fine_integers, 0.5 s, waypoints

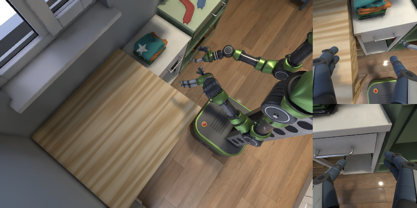R 539 -127 676, 82 0 -58, 1 -100 0, 91, tips 0 -55 146, 12 53 148, -12 53 148. L 439 145 862, 67 0 -74, -20 -96 -18, 122, tips 0 70 145, 12 -69 146, -12 -69 146. Base. Camera 331 668 1918, 15 -24 -96, -79 -61 3
53855,-12675,67615,27881,121,14470,9084,0,-5463,14629,1151,5333,14753,-1152,5330,14770,43851,14511,86164,-28158,3927,-10797,12220,0,7017,14532,1152,-6912,14643,-1151,-6914,14639,0,0,0

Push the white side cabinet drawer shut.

50425,-12683,74665,28067,90,14181,12043,0,-6872,14557,1152,6805,14650,-1151,6792,14664,43854,14513,86161,-28147,3926,-10809,12248,0,7024,14527,1151,-6904,14651,-1152,-6858,14651,26,3,2
